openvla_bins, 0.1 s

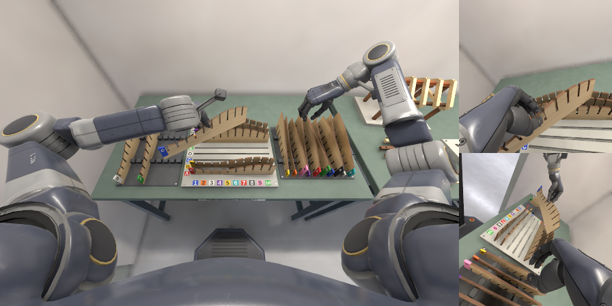R 311 -140 597, 0 54 84, -100 0 0, 16, tips 15 32 124, 24 62 125, 6 63 125, -9 40 66, -22 39 59. L -83 -109 568, 29 35 89, 40 80 -45, 1, tips 16 -39 124, 21 -56 126, 4 -53 125, -13 -50 122, -27 -51 110. Base. Head 0 57. Camera 663, 0 -54 -84

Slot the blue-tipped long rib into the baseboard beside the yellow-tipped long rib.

128 128 128 128 128 128 43 128 128 128 128 128 128 128 128 128 128 128 128 128 128 128 138 130 127 128 135 140 0 128 128 128 128 128 128 128 128 128 128 128 128 128 128 128 128 128 128 128 128
